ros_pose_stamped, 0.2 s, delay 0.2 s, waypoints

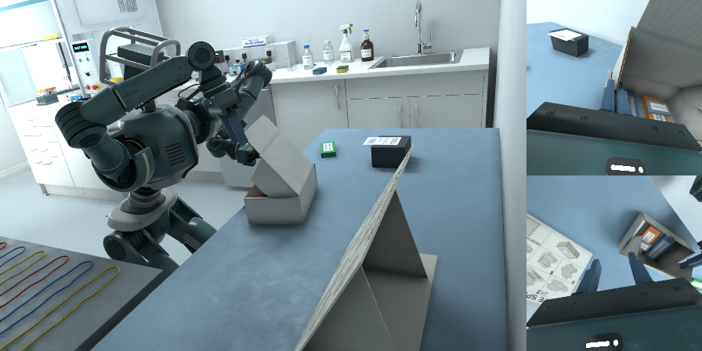R 462 -250 269, 26 4 -96, -70 70 -16, 49. L 445 32 116, 97 8 -21, 9 -100 2, 3. Base. Camera 898 -1090 546, -39 84 -37, 92 36 -15
right_pose: {position: {x: 0.4620, y: -0.2497, z: 0.2689}, orientation: {x: -0.389, y: 0.912, z: -0.035, w: 0.130}}
right_gripper: {position: 0.0489}
left_pose: {position: {x: 0.4450, y: 0.0324, z: 0.1155}, orientation: {x: -0.778, y: -0.040, z: -0.627, w: 0.022}}
left_gripper: {position: 0.0025}
base: {forward: 0.0000, left: 0.0000, turn_left: 0.000}

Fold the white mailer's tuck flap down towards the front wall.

right_pose: {position: {x: 0.4964, y: -0.1814, z: 0.2970}, orientation: {x: -0.634, y: 0.772, z: -0.020, w: 0.040}}
right_gripper: {position: 0.0684}
left_pose: {position: {x: 0.4455, y: 0.0328, z: 0.1136}, orientation: {x: -0.782, y: -0.042, z: -0.621, w: 0.019}}
left_gripper: {position: 0.0046}
base: {forward: 0.0000, left: -0.0003, turn_left: 0.001}
